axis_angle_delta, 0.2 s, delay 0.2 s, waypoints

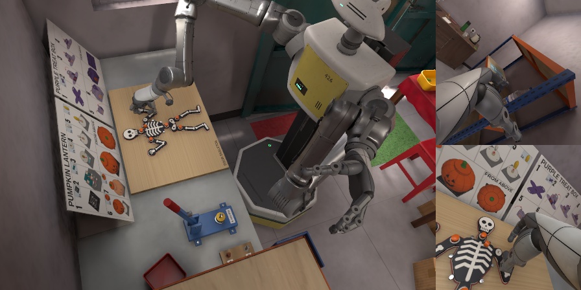R 675 -341 68, 4 -2 -100, 90 -44 4, 12, tips 16 31 122, 18 71 123, 7 47 80, -11 43 71. L 555 378 575, 99 -14 -3, -14 -99 8, 104, tips 9 10 133, 25 -112 135, 7 -113 135, -11 -113 131. Base. Camera 899 434 1108, -34 -40 -85, -85 51 11

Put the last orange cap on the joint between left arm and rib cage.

right position: 1.0 2.5 -0.2; rotation: 0.86 -0.46 -0.22 14.3; gripper: 1.2; thumb: 0.0 0.0 0.0; index: -0.1 0.0 0.0; middle: 0.0 0.0 0.0; ring: 0.0 0.0 -0.1
left position: 0.0 0.0 0.0; rotation: -0.53 -0.85 0.06 0.1
base: 0.0 0.0 0.0
